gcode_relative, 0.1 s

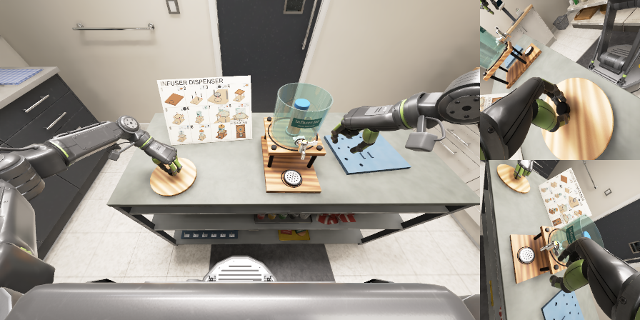R 412 -294 278, 12 -12 -98, 71 71 0, 22, tips 15 22 124, 15 72 126, 7 44 74, -10 40 66, -22 39 60. L 478 287 51, -1 -1 -100, 26 97 -1, 23, tips 17 -25 124, 25 -63 125, 6 -64 125, -10 -43 56, -22 -41 51. Base. Head 0 52. Camera 98 0 604, 62 0 -78, 0 -100 0

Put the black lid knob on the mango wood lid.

T1 G91 G1 X0.0 Y0.0 Z0.0 A0.0 B0.0 C0.0 S22.0
T2 G91 G1 X0.0 Y0.0 Z0.0 A-0.3 B0.0 C-12.0 S8.7
